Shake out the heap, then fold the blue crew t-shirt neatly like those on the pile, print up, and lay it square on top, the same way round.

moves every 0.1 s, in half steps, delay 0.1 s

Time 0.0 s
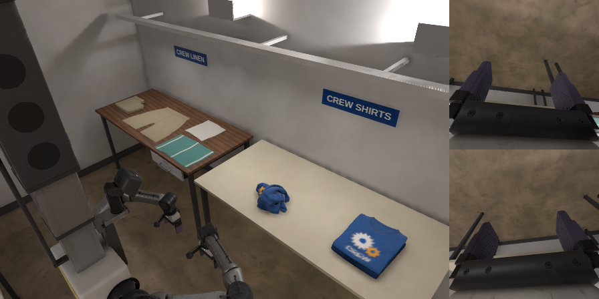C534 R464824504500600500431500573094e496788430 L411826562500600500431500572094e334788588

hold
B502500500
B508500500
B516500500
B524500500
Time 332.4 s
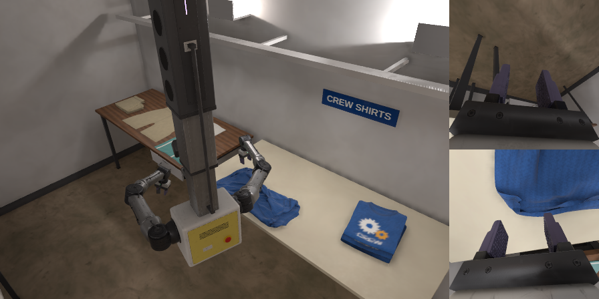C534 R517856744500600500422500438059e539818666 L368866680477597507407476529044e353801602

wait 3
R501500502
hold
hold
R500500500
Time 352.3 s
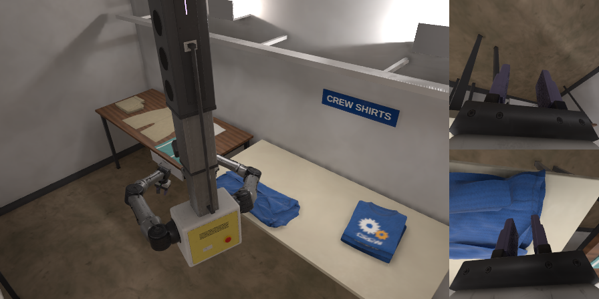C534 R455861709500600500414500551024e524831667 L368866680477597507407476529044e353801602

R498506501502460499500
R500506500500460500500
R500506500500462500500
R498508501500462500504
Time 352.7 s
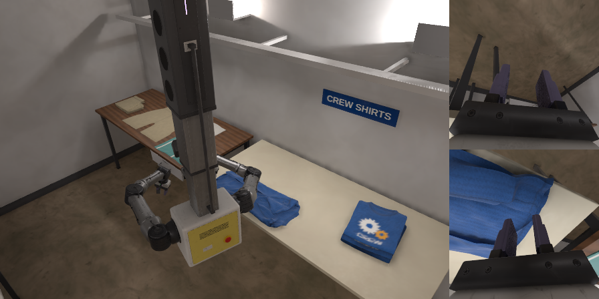C534 R455862709500600500402500520028e524830667 L368866680477597507407476529044e353801602

R498508501500462500500
R498510501500460500500
R500510500500462500500
R500510500500462500503e503494501
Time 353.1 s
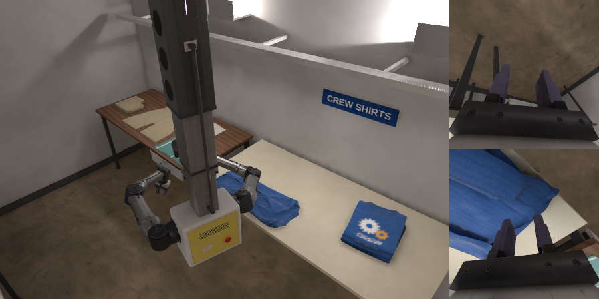C534 R455864709500600500400500492032e524830667 L368866680477597507407476529044e353801602

R500512500500462500500e503494501
R500512500500460500500e503496501
R500512500500460500500
R500512500500462500504
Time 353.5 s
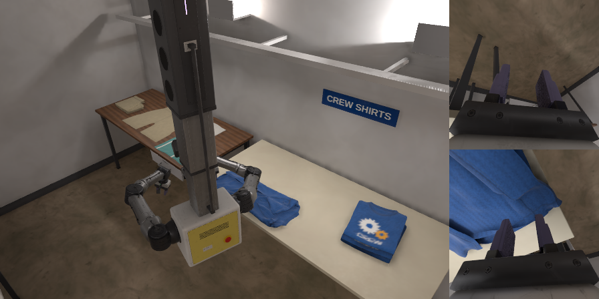C534 R455867709500600500407500464035e525829667 L368867680477597507407476529044e353801602

R498512501500462500500
R500514500500462500500
R500514500500468500500
R500516500500476500500
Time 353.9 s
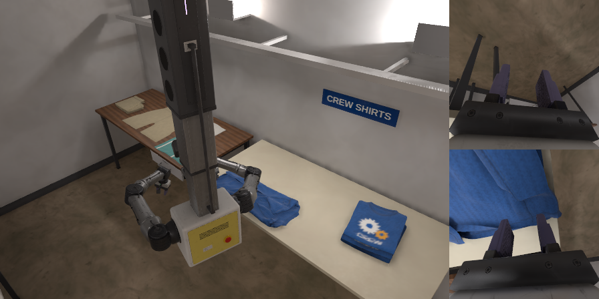C534 R455869709500600500418500442039e525830667 L368866680477597507407476529044e353801602

R500520500
R500524500500496500500
R500524500
R500524500
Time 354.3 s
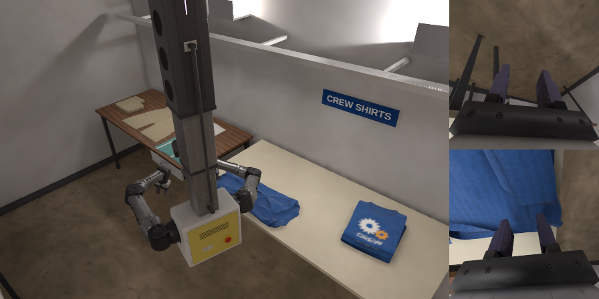C534 R455873709500600500427500431039e525831667 L368866680477597507407476529044e353801602

R500520500
R500516500500500500493
R497508497
R494502496500500500485
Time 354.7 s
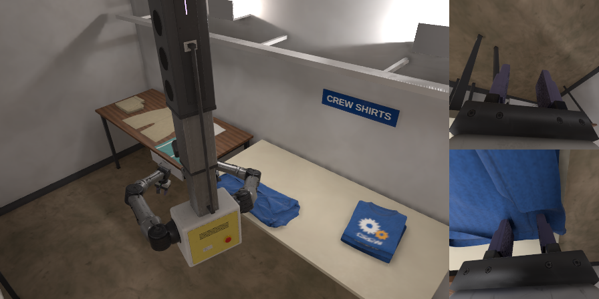C534 R455878709500600500428500431039e524833666 L368866680477597507407476529044e353801602

R494500494
R494500494500500500478
R493500492
R493500492500500500490
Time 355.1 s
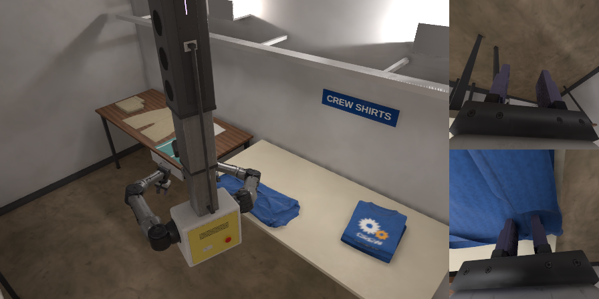C534 R453878708500600500428500431020e524833666 L368866680477597507407476529044e353801602

R491500492500500500492
R491500492500500500495
hold
hold
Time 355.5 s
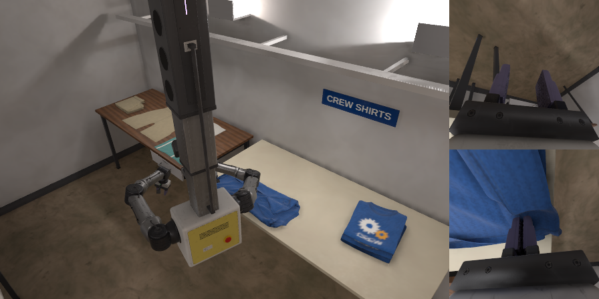C534 R452878706500600500428500431004e523834666 L368866680477597507407476529044e353801602

hold
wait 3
R500492500
R501482502
R504474505
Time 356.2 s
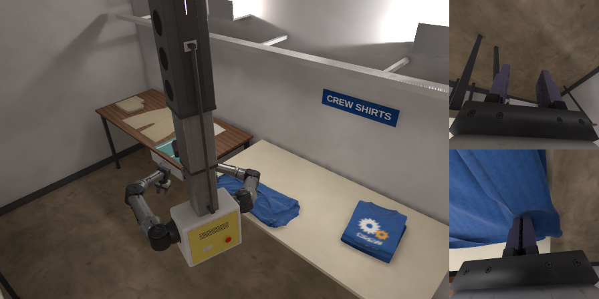C534 R452877706500600500428500431002e523834666 L368867680477597507407476529044e353801602

R507472508
R510476509497500503500
R511482513494500506500
R517490519491500510500
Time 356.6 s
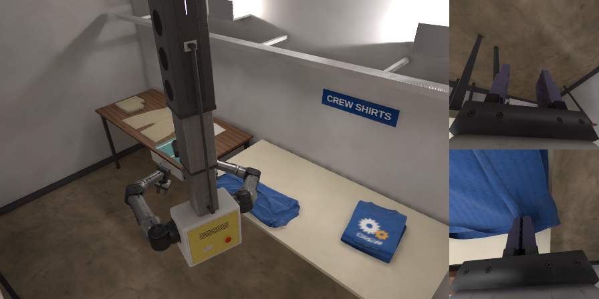C534 R453872707499600499428499431002e524831667 L368866680477597507407476529044e353801602

R520492523489500510500
R521496524489500512500
R520500521489500512500
R517508518489500512500
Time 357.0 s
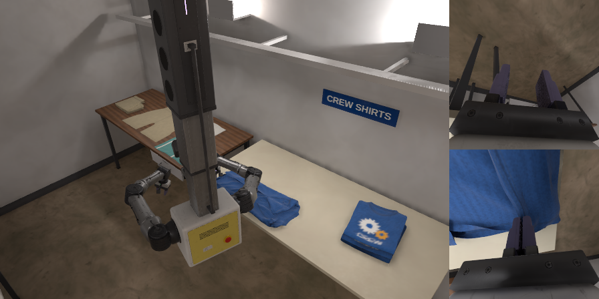C534 R457870712492599492428488431002e526831666 L368866680477597507407476529044e353801602

R513514514489502512500
R510516511492502509500
R507514508494500506500
R504508505
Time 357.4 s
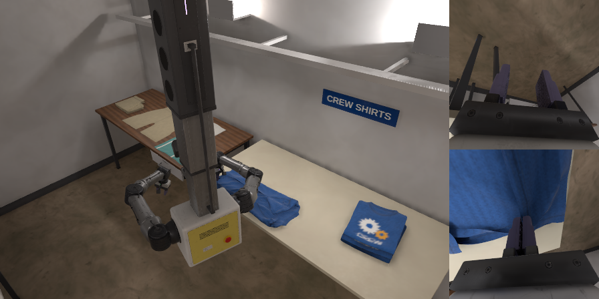C534 R459872715484598485429478433002e527832666 L368866680477597507407476529044e353801602

hold
hold
hold
R503498503
R507498508498500501500
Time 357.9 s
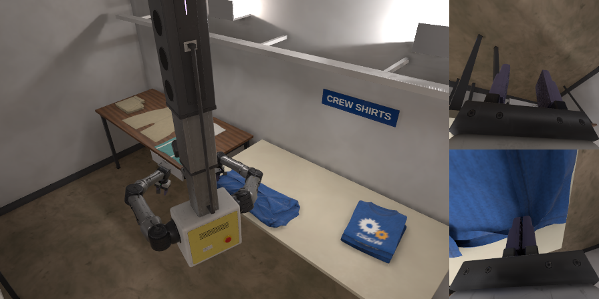C534 R460874716482597483430476433002e526832666 L368867680477597507407476529044e353801602

R513496513497500503500
R513498514497500503500
R513500514497500503500
R513502513497500503500
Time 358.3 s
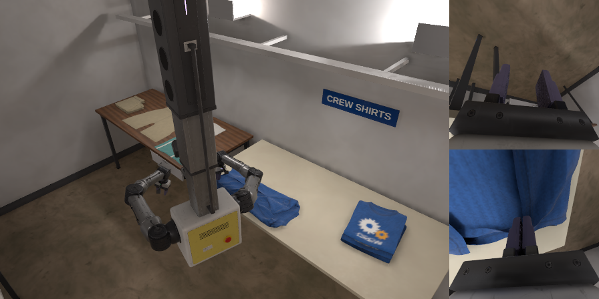C534 R463873718481596481430473434002e526832666 L368867680477597507407476529044e353801602

R512508511497500503500
R510512509497500503500
R507514508
R506510506499500503500
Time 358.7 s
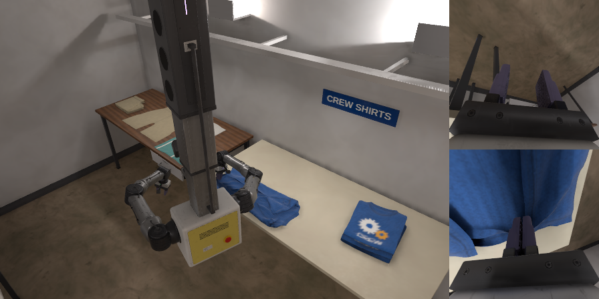C534 R465875720479595479431470434002e526832666 L368866680477597507407476529044e353801602

R503506503
hold
hold
R503500501500500500512
R506498504500500500526e504490501
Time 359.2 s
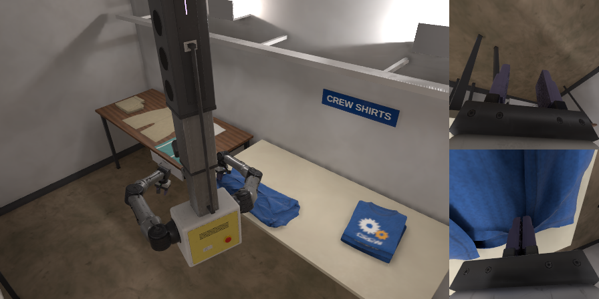C534 R466876721477595479431469434002e526833666 L368866680477597507407476529044e353801602

R509496508
R510492511500500500531
R511492513
R510490511500500500515
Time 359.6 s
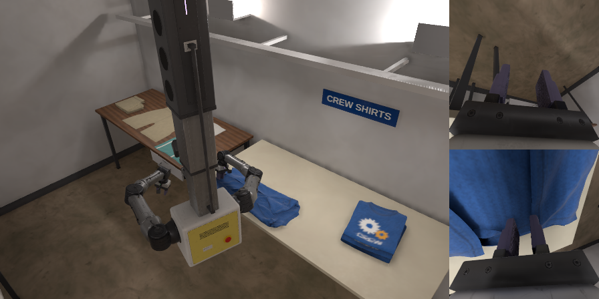C534 R467875722477595479431469435025e526831666 L368867680477597507407476529044e353801602

R510484509503502497500
R509478508506504492500
R510468509509506489500
R512462511512508485504
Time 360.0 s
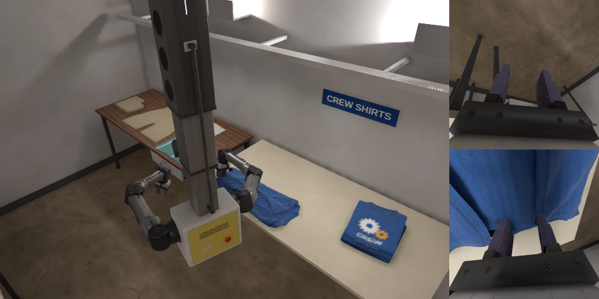C534 R469873724479596480430471435040e526829667 L368867680477597507407476529044e353801602

R515458514512514485500
R516458516509520484500
R517462519507524485500
R517464519508524487500
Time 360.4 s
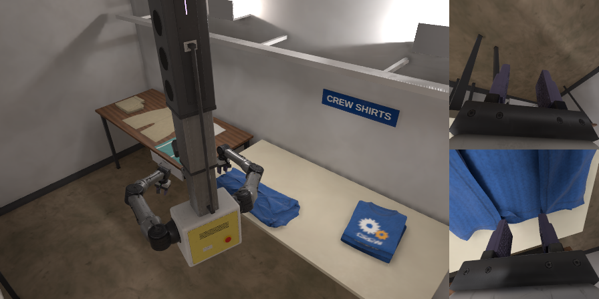C534 R472864727489599490421485441044e528824668 L368867680477597507407476529044e353801602

R516472516507518489500
R512480511506512492503
R506490504
R501496502502502499500
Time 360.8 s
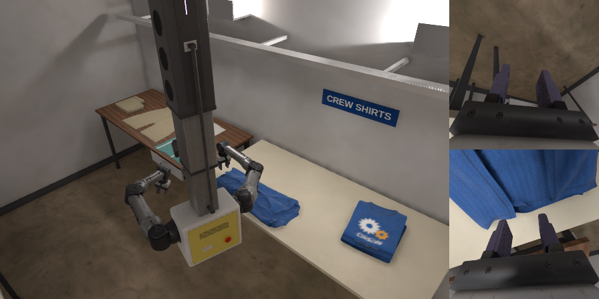C534 R475858731496600496413494452044e527821669 L368866680477597507407476529044e353801602

hold
R500500500
hold
hold
R503500503500492500500
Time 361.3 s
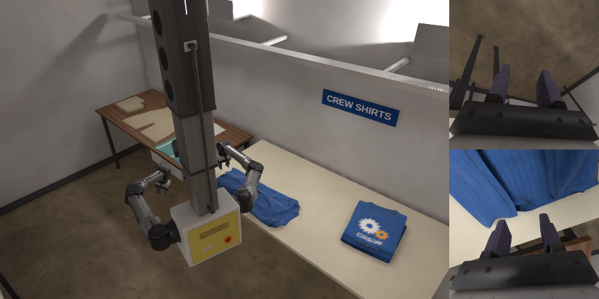C534 R476857731496600497412495452047e528821669 L368866680477597507407476529044e353801602

R506500506500482500500
R510500509500474500500
R510502511500468500500
R510502511500464500500
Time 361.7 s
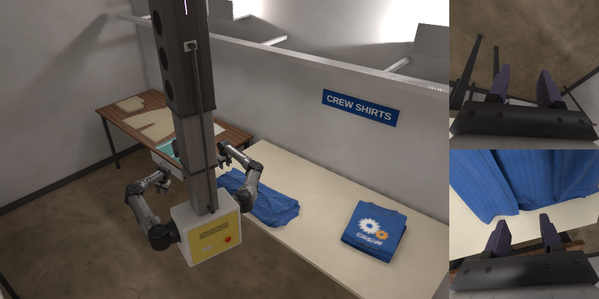C534 R477857732496600496420495440047e527820669 L368866680477597507407476529044e353801602

R513502513500462500497
R513502513500462500500
R513504513500462500500
R510504511500460500500
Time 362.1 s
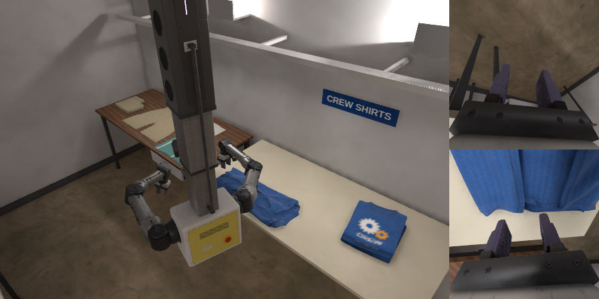C534 R479857735497600495436495423047e526819669 L368867680477597507407476529044e353801602

R512504511500462500500
R512504511500462500500
R512506511502462499500
R510506511502462499500
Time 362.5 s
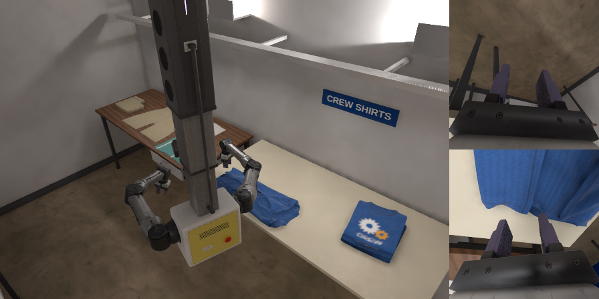C534 R482858737499600494464494407044e525819670 L368866680477597507407476529044e353801602

R510506509500462500500
R510506509500462500500e495490504
R510508509500462500500
R512508511500462500500
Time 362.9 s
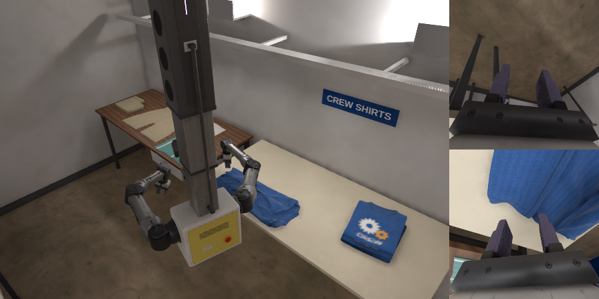C534 R484860739500600495491495401044e523818670 L368866680477597507407476529044e353801602

R510510509500462500500
R510510509502460499500
R510510509502460499500
R510512509500462500500
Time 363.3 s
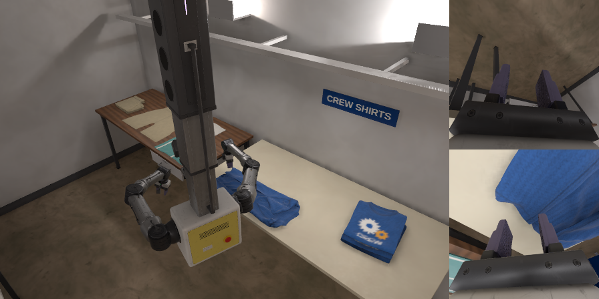C534 R486862741502600495516495401044e522817670 L368866680477597507407476529044e353801602

R510512509500462500497
R509514508500462500500
R509518508500462500500
R511528507500462500500
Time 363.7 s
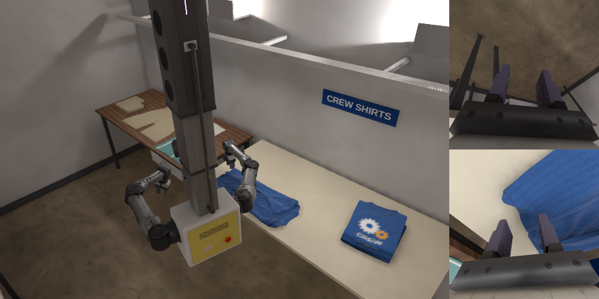C534 R488865743503600496546495411044e521818671 L368866680477597507407476529044e353801602

R511536507498462501496
R508540504498470501500
R503536501501478502500
R502532499500488500500
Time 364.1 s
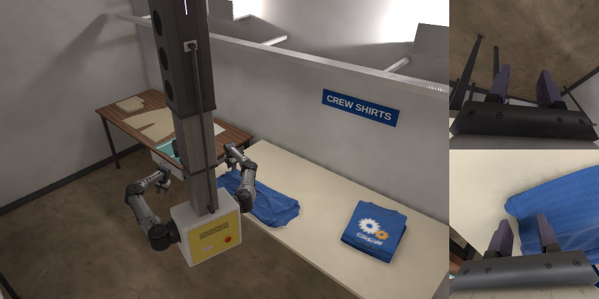C534 R490872744503600496566495425040e519820670 L368866680477597507407476529044e353801602

R502528499
R500524500
R498520501
R500516500
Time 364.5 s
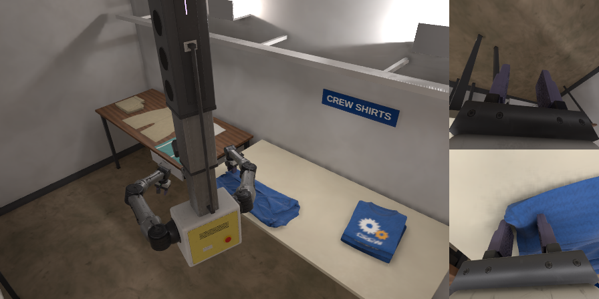C534 R490878744504600496569494428040e517823670 L368866680477597507407476529044e353801602

R500512500500500500492
R504506499
R506504494500500500484
R508504491
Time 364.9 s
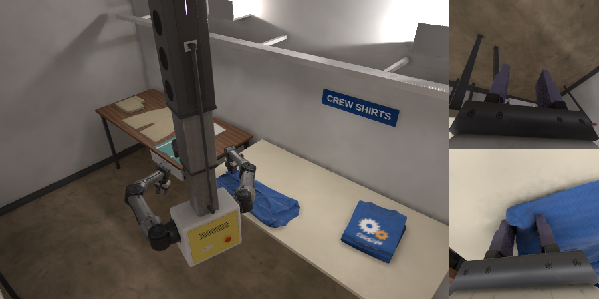C534 R490879744504600496569494428033e517823670 L368866680477597507407476529044e353801602

R508506491503500501490
R506506492502500499490
R508506491500500500490
R508506491500500500492
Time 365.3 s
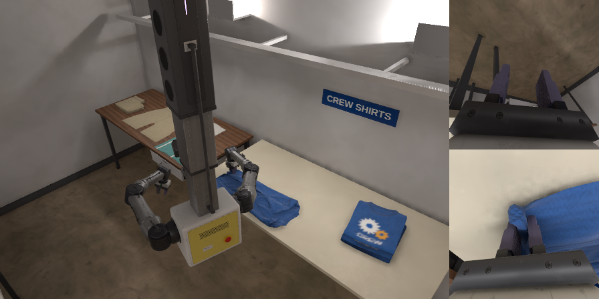C534 R492879743504600496569495428015e521824669 L369866680477597507407476529044e353801602

R508506491500500500494
R506506492
hold
hold
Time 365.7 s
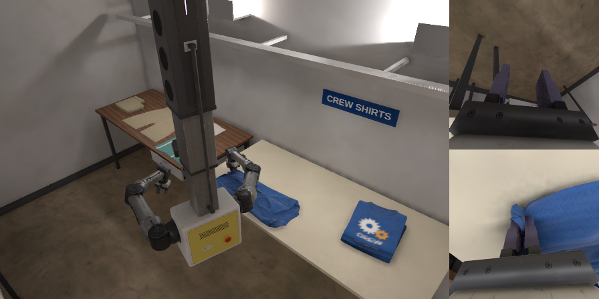C534 R493879742504600496569495428007e524824669 L368866680477597507407476529044e353801602

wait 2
R502506499507500502500
R500504500516500503500e536498494
R501502502525500504500
R499500504530500507500
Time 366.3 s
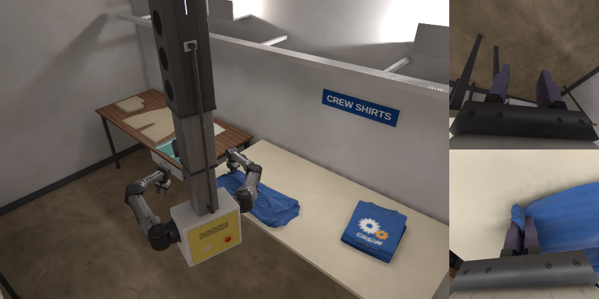C534 R493879742502600502569500428007e528824668 L368866680477597507407476529044e353801602

R500498506532500508500
R498498507534500507500
R498496507534500507500
R498496505532500508500
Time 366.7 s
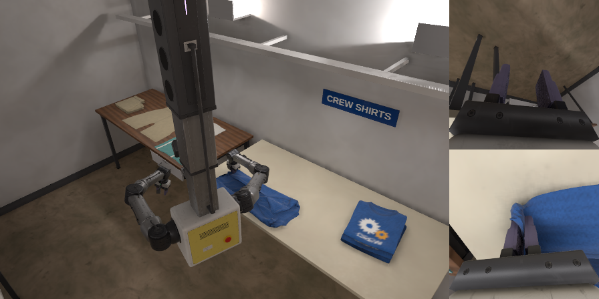C534 R493878743498597524569519430007e539825664 L368866680477597507407476529044e353801602

R498498505528500507500
R499498503520500504500
R499500503511500502500
hold
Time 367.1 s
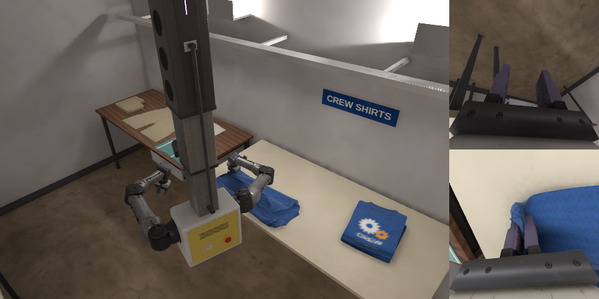C534 R492876744494591542568534435007e546825661 L369867680477597507407476529044e353801602

hold
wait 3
R498502501 B500500499
R494502500 B500500498
R488502502500498500500 B500500496
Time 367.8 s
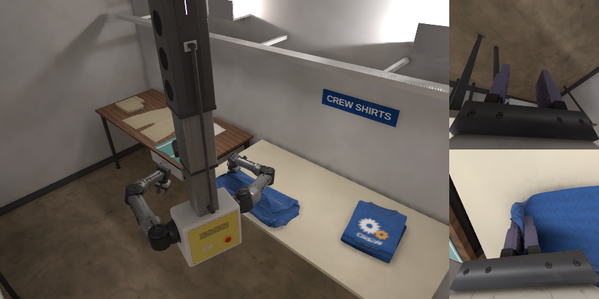C534 R492876744493590543568536436007e546826661 L369866680477597507407476529044e353801602

R482504502 B500500494
R476502504500496500500 B500500492
R470502504 B500500490
R461504505500496500500 B500500488
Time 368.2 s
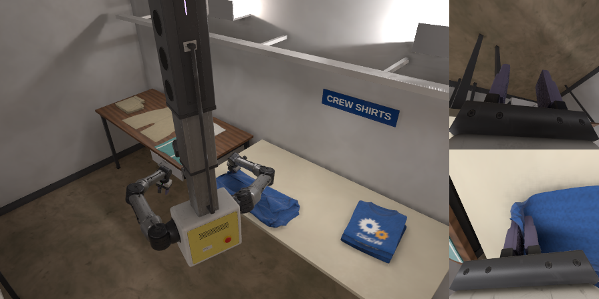C534 R492876744493590543568536435007e546826660 L370866681477597508408476530044e354801604

R458502506502494499500 B500500486
R451502506502492499500 B500500484
R448502507500492500500 B500500482
R444502509501492502500 B500500481
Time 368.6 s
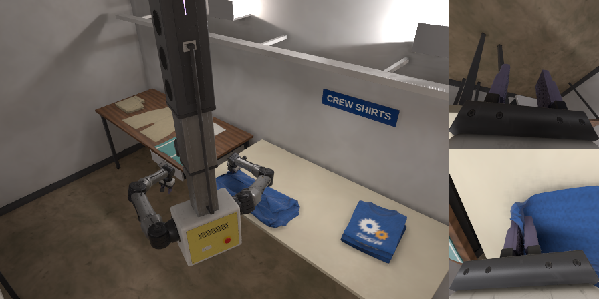C534 R492876744494590543568536436007e544827659 L376866685478597509409476534044e356801608

R439504508501492502500 B500500480
R437502509500492500500 B500500479
R433502508500492500500 B500500477
R431502509502490499500 B500500476
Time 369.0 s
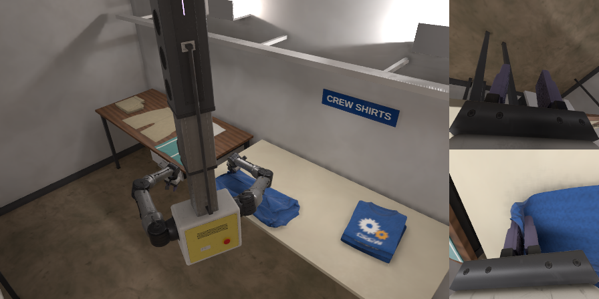C534 R492876744493590543568536436007e542828658 L385866690478597510411476539044e360801614

R429502510502490499500 B500500476
R429502510500490500500 B500500476
R427502510500490500500 B500500475
R427502510500490500500e443494518 B500500475
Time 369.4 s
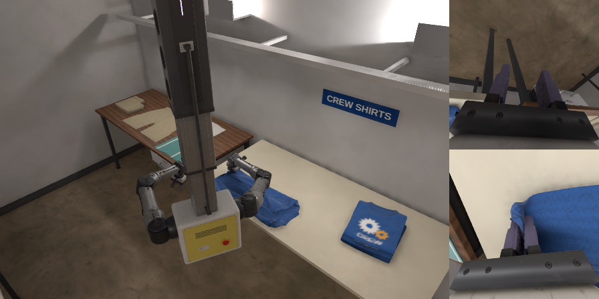C534 R492876744493590543568536436007e539829656 L396866695479597511414476546044e366801621

R427502510500490500500 B500500475
R427502510502490499500 B500500476
R429502510503490501500 B500500476
R431502509501490502500 B500500477
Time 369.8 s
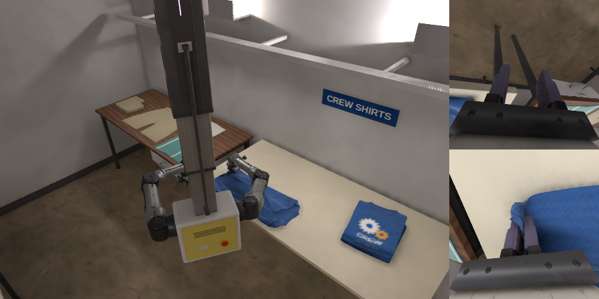C534 R492876744494590543568535436007e535828654 L406867699480597513417476551044e372801628

R433502508500492500500 B500500477
R436502509500492500500 B500500478
R439502508500492500500 B500500479
R443502507500492500500 B500500481
